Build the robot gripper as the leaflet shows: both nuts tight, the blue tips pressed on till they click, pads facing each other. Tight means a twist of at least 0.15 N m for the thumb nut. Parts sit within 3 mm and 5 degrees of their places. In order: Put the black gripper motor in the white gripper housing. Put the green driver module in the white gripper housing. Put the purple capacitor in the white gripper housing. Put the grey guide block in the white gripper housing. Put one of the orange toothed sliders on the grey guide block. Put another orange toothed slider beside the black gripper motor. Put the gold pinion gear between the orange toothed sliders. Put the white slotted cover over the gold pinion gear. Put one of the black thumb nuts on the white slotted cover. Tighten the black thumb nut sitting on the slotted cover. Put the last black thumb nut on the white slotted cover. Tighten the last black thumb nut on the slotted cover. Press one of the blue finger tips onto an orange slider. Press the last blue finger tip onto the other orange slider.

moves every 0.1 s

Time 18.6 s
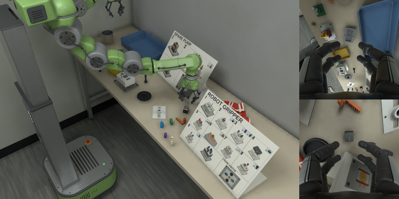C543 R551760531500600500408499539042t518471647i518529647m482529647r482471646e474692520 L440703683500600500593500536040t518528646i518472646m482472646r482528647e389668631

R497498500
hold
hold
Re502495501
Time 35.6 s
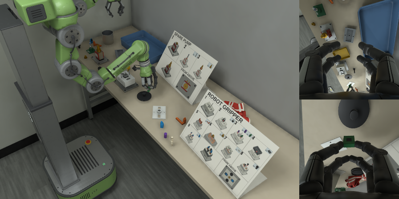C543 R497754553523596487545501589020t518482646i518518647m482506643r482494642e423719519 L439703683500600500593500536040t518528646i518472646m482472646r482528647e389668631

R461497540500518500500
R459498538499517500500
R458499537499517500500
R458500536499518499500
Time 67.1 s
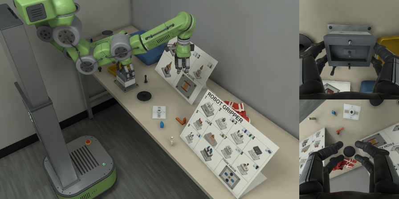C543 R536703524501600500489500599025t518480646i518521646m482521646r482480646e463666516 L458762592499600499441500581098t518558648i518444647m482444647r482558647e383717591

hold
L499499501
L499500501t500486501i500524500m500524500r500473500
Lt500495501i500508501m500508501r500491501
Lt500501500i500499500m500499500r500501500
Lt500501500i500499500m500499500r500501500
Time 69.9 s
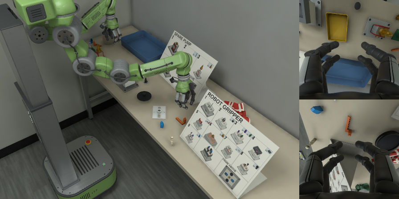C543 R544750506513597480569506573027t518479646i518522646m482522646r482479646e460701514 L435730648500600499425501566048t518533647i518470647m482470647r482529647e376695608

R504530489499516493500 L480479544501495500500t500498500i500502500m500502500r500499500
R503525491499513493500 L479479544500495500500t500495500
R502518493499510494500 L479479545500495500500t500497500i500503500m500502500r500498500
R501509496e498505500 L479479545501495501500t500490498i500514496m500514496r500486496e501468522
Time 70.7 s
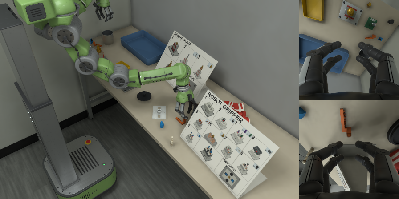C543 R547762501518595475583499556027t518479646i518522646m482522646r482479646e458707513 L419712688500600498416501554038t518528646i518474646m482473646r482527646e377673628

L480479544501495499500
R499499500 L480479543501495499500
L479480541501495500500
L475487529501494500500
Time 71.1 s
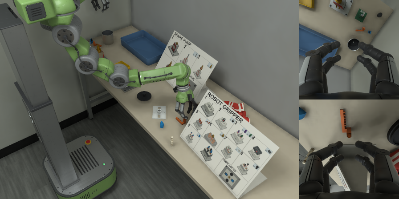C543 R547762502518595475583500556027t518479646i518522646m482522646r482479646e458706513 L411703707500600498412501548040t518528646i518472647m482472646r482528646e377664642

L472496514502493500500
L478503498502494500500
L488506489
L495504490500499500500
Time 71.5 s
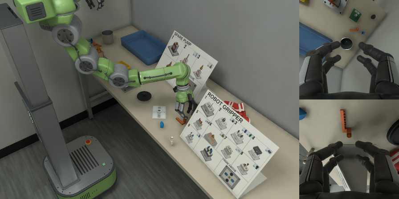C543 R546762502518595475583499556027t518479646i518522646m482522646r482479646e458706513 L402704709501600500409501541040t518528646i518472647m482472646r482528646e372666642

hold
hold
hold
hold
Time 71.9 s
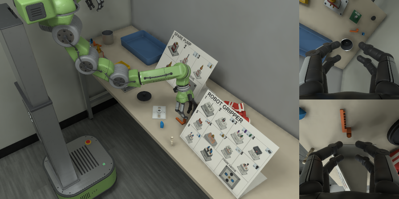C543 R547762502518595475583500556027t518479646i518522646m482522646r482479646e458706513 L402704708500600500409501540040t518528646i518472647m482472647r482528646e372666641

hold
R499505499
R499513499
R500518500
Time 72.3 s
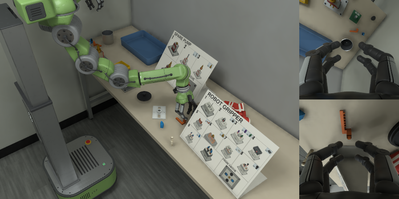C543 R547765502518595475583500556027t518479646i518522646m482522646r482479646e458707513 L402704708501600500409501540040t518528646i518472647m482472646r482528646e372666641

R500519500
R499517500500500500500
R498514499
R499507500
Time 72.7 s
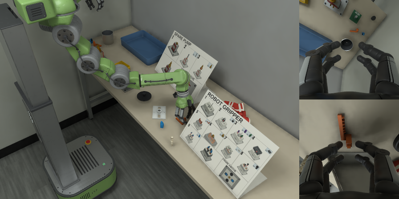C543 R547773502517595474583500556027t518479646i518522646m482522646r482479646e459707513 L402704708500600500409501540040t518528646i518472647m482472646r482528646e372666641

hold
hold
Rt500502500i500497500m500498500r500502500
Rt500505500i500495500m500496500r500504500
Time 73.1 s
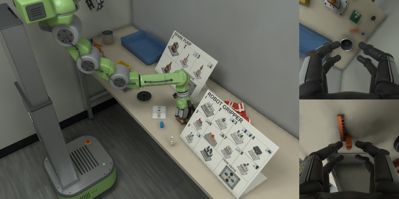C543 R547773502517595474583500556024t518480646i518520646m482521646r482480646e459707513 L402704708500600500409501540040t518528646i518472647m482472647r482528646e372666641

Rm500496500r500504500
Rt500505500i500495500m500496500r500505500
Rt500505500i500495500m500496500r500505500
Rt500505500i500495500m500496500r500505500
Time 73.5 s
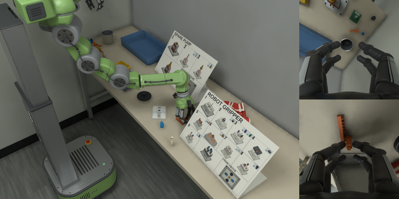C543 R547773502517595474583500556012t518487646i518515647m482516646r482485646e459707513 L402704708500600500409501540040t518528646i518472647m482472647r482528646e372666641

Rt500505500i500495500m500496500r500505500
Rt500499500i500499500m500496500r500505500
Ri500500499m500496500r500505500
Ri500500499m500496500r500505500
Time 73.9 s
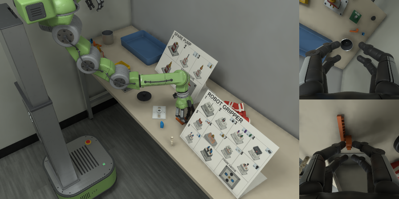C543 R547773502517595474583500556012t518486647i518514647m482511646r482491647e459707513 L402704708500600500409501540040t518528646i518472647m482472647r482528646e372666641

Rm500495500r500505500
Rt500501500m500495500r500504500
Rm500495500
Rt500503499i500496499m500496498r500504498
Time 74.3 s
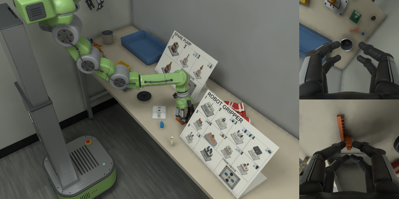C543 R547773502517595474583500556012t518486647i518514646m482507647r482494647e459707513 L402704708500600500409501540040t518528646i518472647m482472646r482528646e372666641

Rt500510496i500487495m500488494r500514493
Rt500515493i500479490m500480489r500521488
R499499499t500516493i500478489m500478488r500523487
R499494499t500515493
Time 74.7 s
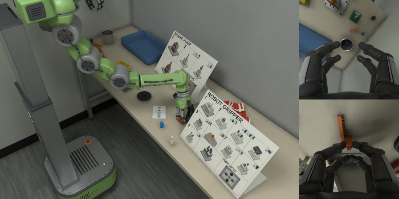C543 R547773502517595474583500556007t518489646i518512646m482506646r482496646e459707513 L402704708500600500409501540040t518528646i518472647m482472646r482528646e372666641

R499488499
R499481500
R499476500
R499479499
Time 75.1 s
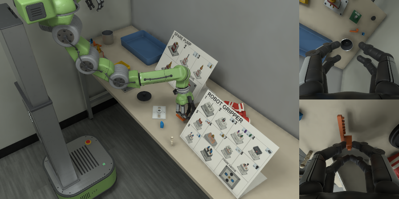C543 R547765502518595475583500556007t518489646i518512646m482506646r482496646e458707513 L402704708500600500409501540040t518528646i518472647m482472646r482528646e372666641

R499485499
R500492500
R500497500
hold
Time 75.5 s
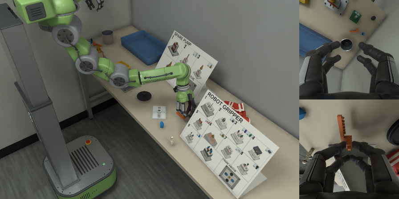C543 R547762502517595474583500556007t518489646i518512646m482506646r482496646e459706513 L402704708500600500409501540040t518528646i518472647m482472646r482528646e372666641

hold
hold
R494498504
R487496511
R478493521
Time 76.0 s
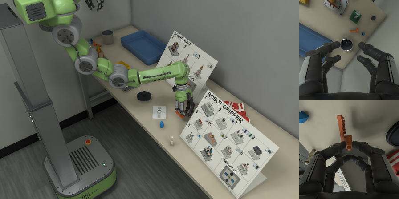C543 R545761504518595475583500556007t518489646i518512646m482506646r482496646e456707514 L402704708500600500409501540040t518528646i518472647m482472646r482528646e372666641

R471490529500500501500
R467489534
R465489535
R464490536
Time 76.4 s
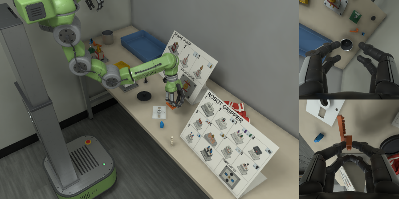C543 R531757518518595475583500556007t518489646i518512646m482506646r482496646e446711518 L402704708500600500409501540040t518528646i518472647m482472647r482528646e372666641

R464489536
R465489535
R465490536500500502500
R464490536
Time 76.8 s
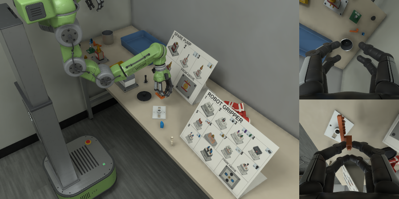C543 R516752535517595474583500556007t518489646i518512646m482506646r482496646e437713522 L402704708500600500409501540040t518528646i518472647m482472646r482528646e372666641

R464489536
R464491535
R464492534
R463493534
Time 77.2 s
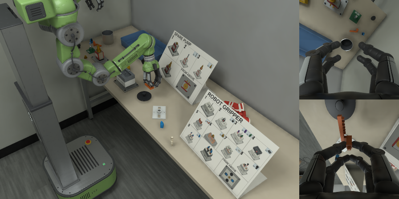C543 R501748551517595474583501556007t518489646i518512646m482506646r482496646e430712525 L402704708500600500409501540040t518528646i518472647m482472646r482528646e372666641

R462495534501500502500
R461497532
R460498532
R460500531
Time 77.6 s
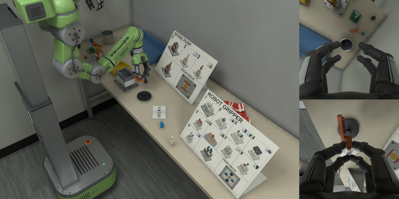C543 R484746566516595475583501556007t518489646i518512646m482506646r482496646e424710527 L402704708500600500409501540040t518528646i518472647m482472646r482528646e372666641

R460500531
R461500530
R464500527
R475503519
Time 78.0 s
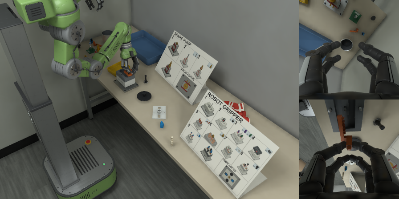C543 R468746580516595475583501556007t518489646i518512646m482506646r482496646e420706530 L402704708500600500409501540040t518528646i518472647m482472647r482528646e372666641

R486507510
R494505503
R498501499501499501500
L500499498
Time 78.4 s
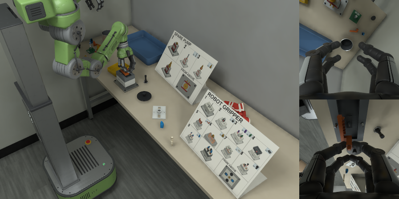C543 R464748583515596475582502557007t518489646i518512646m482506646r482496646e420707531 L402704708501600500409501540040t518528646i518472647m482472647r482528646e372666641

Re500480498
Re499479499
R500500499
Re500479499
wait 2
